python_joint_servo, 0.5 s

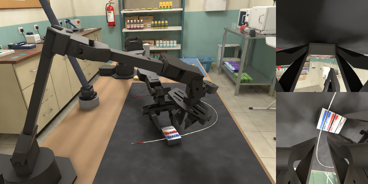R joints 25 25 85 17 68 -28, 464 -219 74, -7 26 -96, -73 65 23, 22. L joints 62 59 46 3 24 -5, 405 -177 15, 35 -69 -64, 90 44 2, 50. Camera 439 -779 450, -21 89 -42, 98 21 -4
right.servo_j([0.442, 0.439, 1.480, 0.291, 1.192, -0.490])
right.gripper.move(0.022)
left.servo_j([1.076, 1.036, 0.811, 0.051, 0.420, -0.088])
left.gripper.move(0.050)

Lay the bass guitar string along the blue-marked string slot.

right.servo_j([0.435, 0.432, 1.478, 0.291, 1.198, -0.495])
left.servo_j([1.071, 1.036, 0.810, 0.047, 0.422, -0.082])
left.gripper.move(0.065)
